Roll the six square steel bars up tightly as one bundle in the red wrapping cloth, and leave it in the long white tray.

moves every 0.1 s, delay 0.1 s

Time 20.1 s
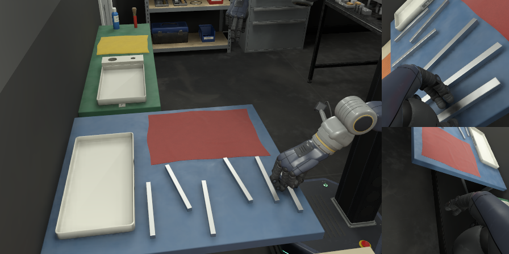C534 R550620592500600500460500408096t515488623i524605624m506606625r490540566l478539560e626593641 L559654410500600500600500510020t515471624i523435625m506436625r490460566l479461559e662615413

Lt500496500i500504500m500505500
Lt500495500i500504500m500505500
Lt500495500i500504500m500505500
Lt500495500i500504500
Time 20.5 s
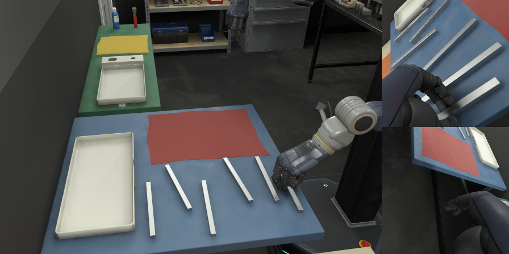C534 R550620592500600500460500408096t515488623i524605624m506606625r490540566l478539560e626593641 L560654410500600500600500510014t515468625i523439625m506440625r490460566l479461559e662615413

Lt500498499i500501500m500501499
Lt501491497i500502499m500503498r500500499l500500499
Lt502485495i499505498m500506497r500500497l500500497
Lt502481493i499507497m500509496
Lr500500497
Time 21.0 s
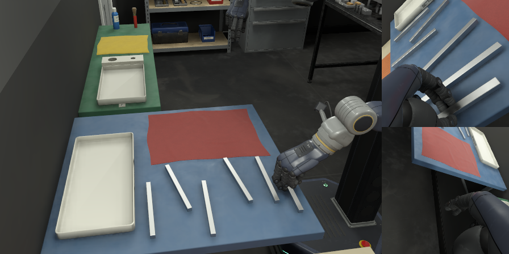C534 R550620592500600500460500408096t515488623i524605624m506606625r490540566l478539560e626593641 L559654410500600500600500510009t515466624i524441625m506442625r490460566l479461559e662615413

Li499507497m499509496r500500497l501499498
Ll501499498
Lr500500497l501499498
Lr500500497l500500498
hold
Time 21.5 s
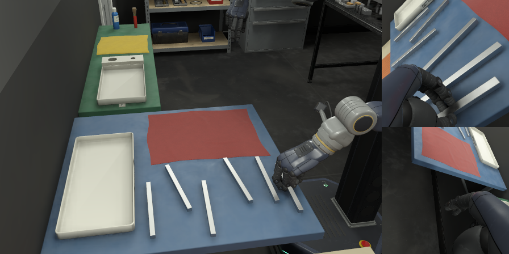C534 R550620592500600500460500408096t515488623i524605624m506606625r490540566l478539560e626593641 L559654410500600500600500510007t515464624i524442624m506442625r490460561l479460555e662615413

Lr500499497l500500498
L500497500
L501487500
L498477501r499499499l500499499
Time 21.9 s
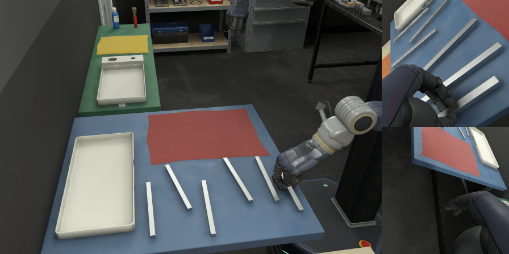C534 R550620592500600500460500408096t515488623i524605624m506606625r490540566l478539560e626593641 L559654410500600500600500510007t515464624i524442624m506442625r490459558l479460553e662615413

L487472504
L475476508500499500500
L464490511500498500500r500499499l500499499e463492486
L460502512e461495492
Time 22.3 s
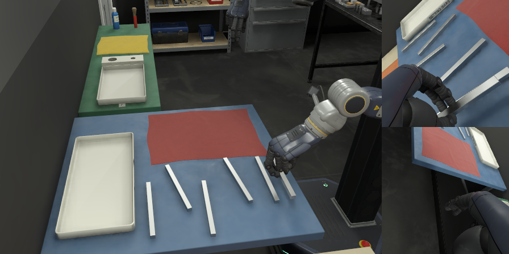C534 R550620592500600500460500408096t515488623i524605624m506606625r490540566l478539560e626593641 L552643412500600500599500511007t515464624i524442624m506442625r490458557l478459552e655611408

L467505511500499501500e468498497
L478503507
L491501503
L499499501
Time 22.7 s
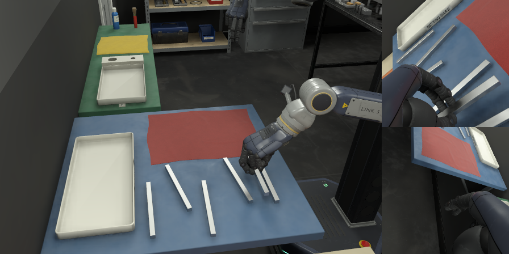C534 R550620592500600500460500408096t515488623i524605624m506606625r490540566l478539560e626593641 L538646417500600500599500512007t515464624i524442625m506442625r490458556l478458551e641609406

hold
hold
L501507500t502481493i498509497m499511495r500499500
L501515500t502479492i498510497m499512494
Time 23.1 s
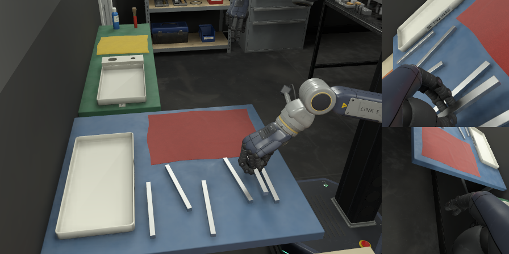C534 R550620592500600500460500408096t515488623i524605624m506606625r490540566l478539560e626593641 L539646417500600500599500512007t515464624i524442624m506442625r490458556l478458551e641609406

L501518500
L501517500t501484494i499508497m500509496
L501510500t500494498i500503499m500503499
Lt500501500i500499500m500499500
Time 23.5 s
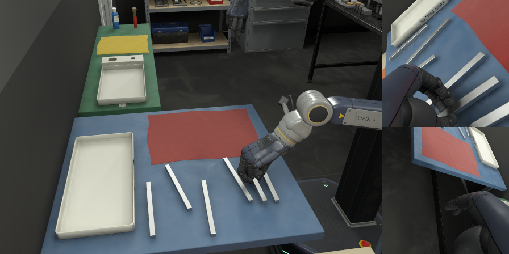C534 R550620592500600500460500408096t515488623i524605624m506606625r490540566l478539560e626593641 L538654417500600500599500512007t515464624i523442625m506443625r490457556l478458551e642613409

Lt500502500i500497500m500498500
Lt500503500i500496500m500496500
hold
Li500499500
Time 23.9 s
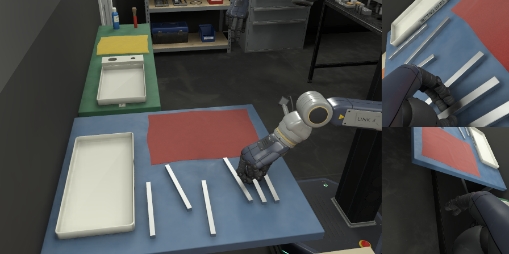C534 R550620592500600500460500408096t515488623i524605624m506606625r490540566l478539560e626593641 L538654417500600500599500512012t515467624i523439625m506440625r490457556l478458551e642613409

L501500501m500498500r500501501l500501501
L501499501t500502500i500499500m500496500
L501495500i500499500
L501490500t500504500i500497500m500494500r500500502l500500501
L502488500t500512500i500488500m500489500r500502503l500500501e499493494
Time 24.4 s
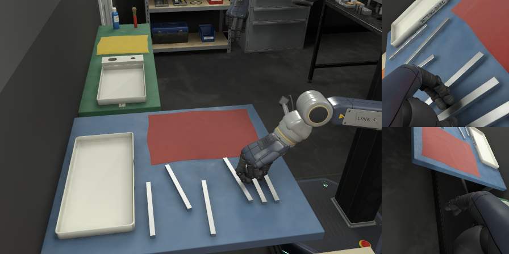C534 R550620592500600500460500408096t515488623i524605624m506606625r490540566l478539560e626593641 L538653417500600500599500512018t515469624i524437625m506436625r490458557l478459552e642613409

L505489500t500519500i500480500m500482500r500502506l501502505
L509493501t500517500r500501505l501501504
L511497502i500490500r500500504l501501502
L509503501r500500502l500500502
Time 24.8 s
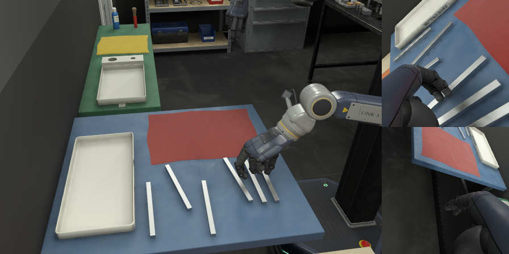C534 R550620592500600500460500408096t515488623i524605624m506606625r490540566l478539560e626593641 L540649417500600500599500512045t515483624i524423625m506422625r490460561l478460555e643611407

L505507501r500500502
L503510500r500500502
L501511500t500493500i500505500m500504500l501500503
L501509500t500487500i500512500m500512500
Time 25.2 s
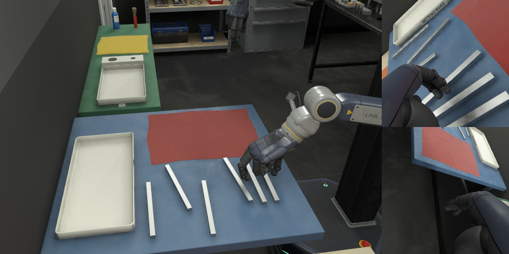C534 R550620592500600500460500408096t515488623i524605624m506606625r490540566l478539560e626593641 L543651417500600500599500512058t515490624i524417625m506417625r490460565l478461557e645613409

L501506500i500512500m500512500
L501503500t500489500i500512500m500512500
Lt500503500i500498500m500512500
Lm500512500
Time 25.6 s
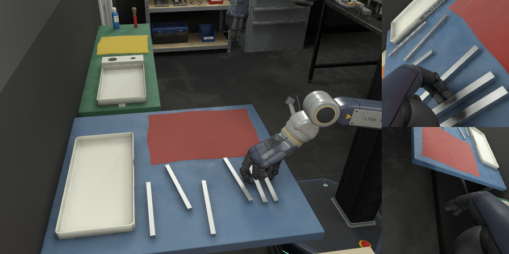C534 R550620592500600500460500408096t515488623i524605624m506606625r490540566l478539560e626593641 L543654417500600500599500512037t515481624i524429625m506429625r490460566l479461560e646614410

Lt501499500i500501500m500501500
Lt501489498i499509499m500500498r500500499l500500499
Lt502479496i499514498m500502497r500500497l500500497
Lt502474494i499513497m499508496
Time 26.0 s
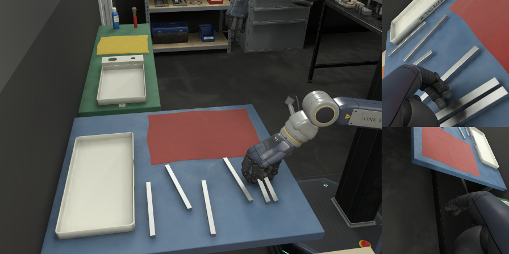C534 R550620592500600500460500408096t515488623i524605624m506606625r490540566l478539560e626593641 L543654417500600500599500512034t515481624i524430625m506435625r490460566l479461560e645614410

Lr500500497
Lt502482495i499509498m499510497r500500497l501500498
L500500500i499509498r500500497l501499498
L500496500t502481495i499510498m500510497r500500497l501499498
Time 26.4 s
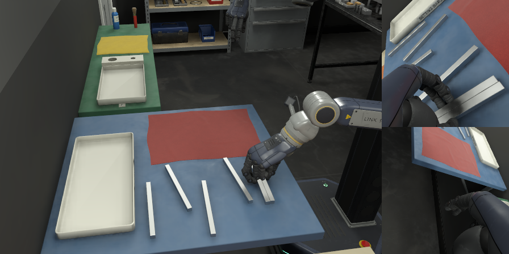C534 R550620592500600500460500408096t515488623i524605624m506606625r490540566l478539560e626593641 L543654417500600500599500512019t515471623i523437624m506437624r490460562l479461557e646614410

L501494500t502480494i499510497m500511496r500500497l500500498
Lt502479493i499511497m500512496l500500498
Lt501479493r500499497l500500498
L501497500l500499498
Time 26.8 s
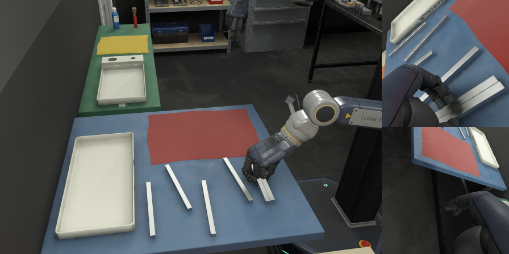C534 R550620592500600500460500408096t515488623i524605624m506606625r490540566l478539560e626593641 L543653417500600500599500512019t516471624i524438625m506438625r490460559l479460554e646614410

L501499500i498511496m499512495l500499498
Lt502478493r499499499
Lr499499499l500499499
Lr499499499
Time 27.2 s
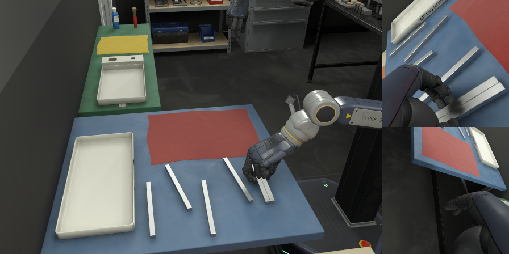C534 R550620592500600500460500408096t515488623i524605624m506606625r490540566l478539560e626593641 L543653417500600500599500512019t515472624i524438625m506438625r490459557l479459552e646614410

Lr500498499
hold
L501498501
L501491501
L501480501
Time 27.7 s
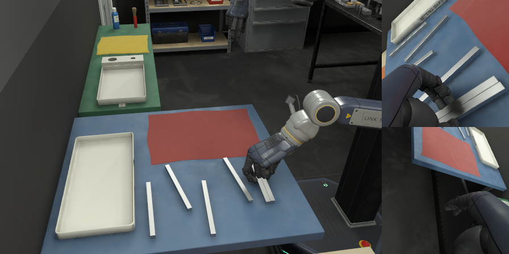C534 R550620592500600500460500408096t515488623i524605624m506606625r490540566l478539560e626593641 L543653417500600500599500512019t515472624i524438625m506438625r490457556l478458551e646614410

L490474499500498500500
L476474497500495500500
L462485495500493500500e458483491
L453498494500491500500e453485497
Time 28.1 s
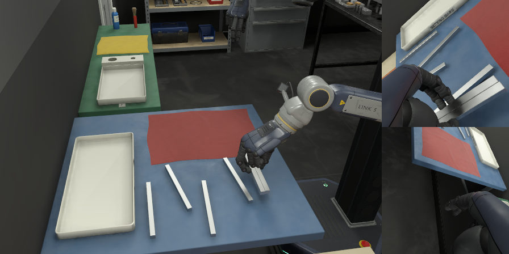C534 R550620592500600500460500408096t515488623i524605624m506606625r490540566l478539560e626593641 L538644417500600500599500516019t515472624i524438625m506438625r490457556l478458551e639610407

L457504495500492500500e458489503
L468504496500494500500
L483501497499496501500
L495499499
